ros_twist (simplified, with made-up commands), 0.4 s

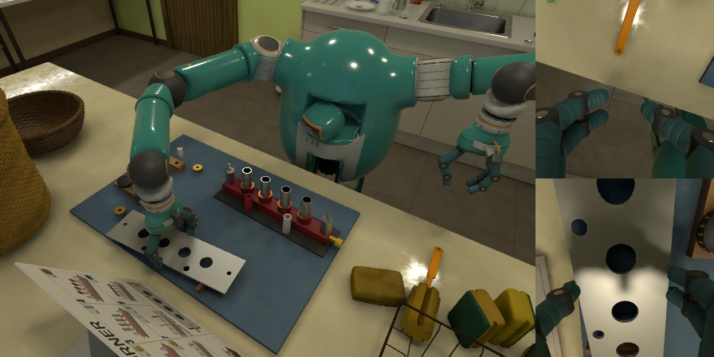R 589 -270 46, -4 1 -100, -99 15 4, 84, tips 0 -52 146, 12 49 147, -12 49 147. L 319 314 191, 0 0 -100, 3 -100 0, 32, tips 0 25 145, 12 -24 147, -12 -24 147. Base. Camera 970 66 683, -71 -21 -67, -31 95 2

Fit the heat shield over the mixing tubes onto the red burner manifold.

right_twist: {linear: {x: -0.015, y: 0.018, z: 0.049}, angular: {x: 0.00, y: 0.00, z: -0.01}}
right_gripper: {position: 0.070}
right_thumb: {thumb_x: 0.000, thumb_y: 0.000, thumb_z: 0.000}
right_index: {index_x: 0.000, index_y: 0.000, index_z: 0.000}
right_middle: {middle_x: 0.000, middle_y: 0.000, middle_z: 0.000}
left_twist: {linear: {x: 0.000, y: 0.000, z: 0.000}, angular: {x: 0.00, y: 0.00, z: 0.00}}
left_gripper: {position: 0.032}
left_thumb: {thumb_x: 0.000, thumb_y: 0.000, thumb_z: 0.000}
left_index: {index_x: 0.000, index_y: 0.000, index_z: 0.000}
left_middle: {middle_x: 0.000, middle_y: 0.000, middle_z: 0.000}
cmd_vel: {linear: {x: 0.000, y: 0.000}, angular: {z: 0.000}}
